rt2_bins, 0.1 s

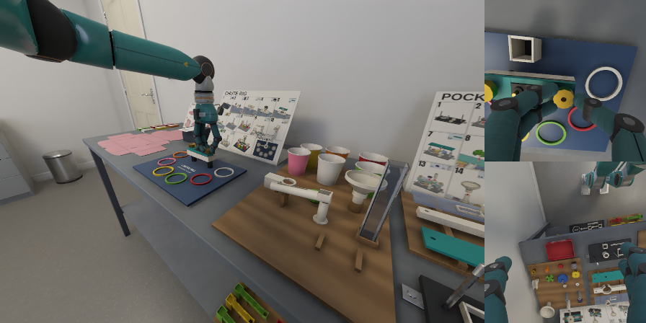R 285 -332 370, 0 0 -100, 0 100 0, 126, tips 0 -75 146, 12 74 147, -12 74 147. L 458 527 86, 0 0 -100, 16 -99 0, 17, tips 0 18 145, 12 -16 147, -12 -16 146. Base. Head 46 24. Camera 173 67 270, 64 66 -41, 72 -70 0

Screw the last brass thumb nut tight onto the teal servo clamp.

0 128 128 128 128 128 128 0 128 128 128 128 128 128 128 128 128 127 128 128 128 128 85 250 128 128 128 128 128 128 128 128 128 128 128 128 128 128
